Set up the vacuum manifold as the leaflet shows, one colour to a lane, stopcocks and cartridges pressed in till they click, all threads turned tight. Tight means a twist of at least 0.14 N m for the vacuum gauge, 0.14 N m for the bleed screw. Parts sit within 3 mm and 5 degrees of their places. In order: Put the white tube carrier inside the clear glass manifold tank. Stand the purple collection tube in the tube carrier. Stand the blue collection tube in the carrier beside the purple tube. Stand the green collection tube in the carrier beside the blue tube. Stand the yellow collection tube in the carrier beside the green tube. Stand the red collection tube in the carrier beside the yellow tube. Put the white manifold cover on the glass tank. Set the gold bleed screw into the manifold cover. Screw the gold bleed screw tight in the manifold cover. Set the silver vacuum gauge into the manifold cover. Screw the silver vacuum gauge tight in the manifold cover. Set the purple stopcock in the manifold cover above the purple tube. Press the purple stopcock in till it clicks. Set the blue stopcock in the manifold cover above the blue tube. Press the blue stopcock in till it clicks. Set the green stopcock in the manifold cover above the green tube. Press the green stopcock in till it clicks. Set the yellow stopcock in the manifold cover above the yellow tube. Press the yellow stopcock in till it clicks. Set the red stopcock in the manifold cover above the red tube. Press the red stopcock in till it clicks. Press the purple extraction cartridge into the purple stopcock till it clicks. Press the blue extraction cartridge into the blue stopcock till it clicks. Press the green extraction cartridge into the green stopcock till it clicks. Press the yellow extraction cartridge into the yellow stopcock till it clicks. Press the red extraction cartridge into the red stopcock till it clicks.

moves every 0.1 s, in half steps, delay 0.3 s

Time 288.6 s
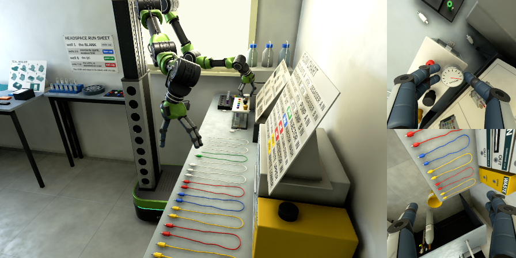C527 R486605430514595471586474456126t500425646i512574647m488574647e467549521 L584646650499600499587502549044t500531645i512470647m488470647e495588687

L498496505503342501500t500501500
L496496506503348501500
L496494506503386501500
L496494506503434501500
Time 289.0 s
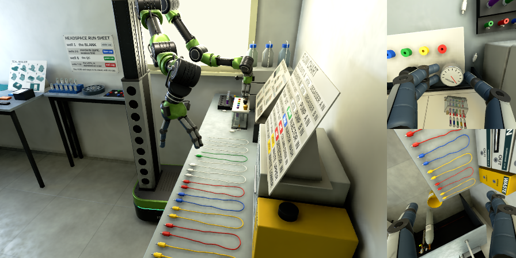C527 R487605430514595471586474456126t500425646i512574647m488574647e467549522 L584646650500600498519502598045t500531645i512469647m488469647e507578679

hold
hold
L497498503500498500500
L497498503
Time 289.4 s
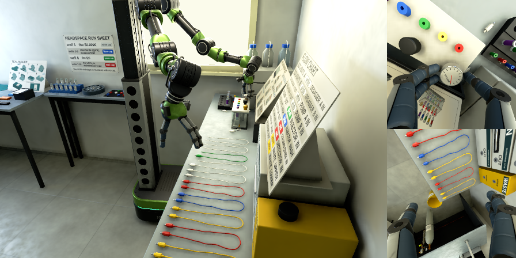C527 R487605430514595471586474456126t500425646i512574647m488574647e467549522 L584646650500600500470500595046t500532645i512469647m488469647e516569676

hold
Lt500496501i500505500m500506500
L496502502
Lt500495500i500505500
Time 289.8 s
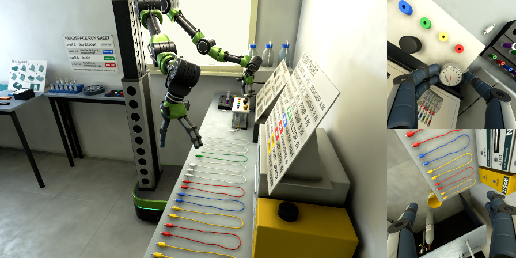C527 R486605430514595471586474456126t500425646i512574647m488574647e467549522 L584646650500600500469500595046t500532645i512469647m488469647e516568676

Lt500494500i500505500m500506500
Lt500494500i500505500m500501500
Lt500499500i500501500m500501500
L495500504500522500500t500494498i500504499m500505498
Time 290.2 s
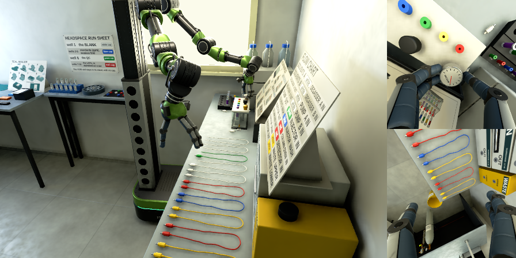C527 R487605430514595471586474456126t500425646i512574647m488574647e467549522 L584646650500600500469500595036t500528646i512474647m488474647e516568676

L496500502500566500500t500489496i500508497m500510497
L496500502500612500500t500485494i500512496m500513496
L496498502499640498500t500486495i500511497
L497498503499654498500m500511497
L498498505501658497500
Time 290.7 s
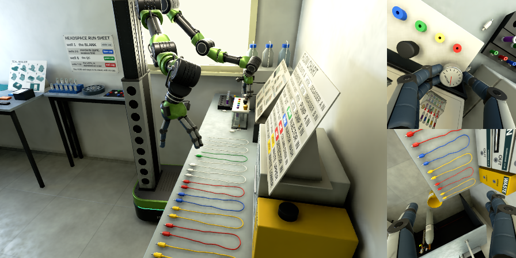C527 R487605430514595471586474456126t500425646i512574647m488574647e467549522 L584647650500600499495500600034t500527645i512476646m488476646e512573677

L500498504501660497500
L500498504501658497500
L499498503501658497500
L499498503498656496500
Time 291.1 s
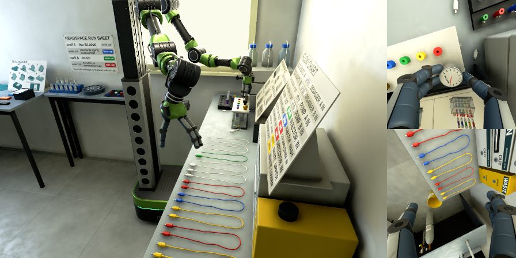C527 R486605430514595471586474456126t500425646i512574647m488574647e467549522 L584647650499600499571502570033t500526645i512476646m488476646e498586684

L501496502498636496500
L502496504497592495500
hold
hold
